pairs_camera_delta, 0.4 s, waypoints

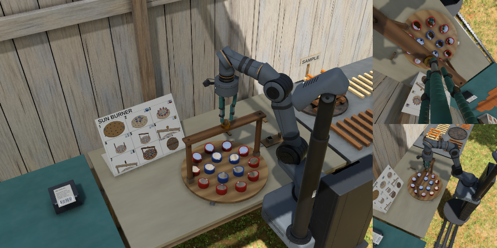R 173 -31 1752, 4 79 62, 35 57 -74, 35. Base. Camera 1409, -4 -79 -62

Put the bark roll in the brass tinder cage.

position x=-13 y=+32 z=-80 rotation rx=-0.4 ry=-0.2 rz=-0.5 grip=+23 | base forward=+0 left=+0 turn_left=+0.0
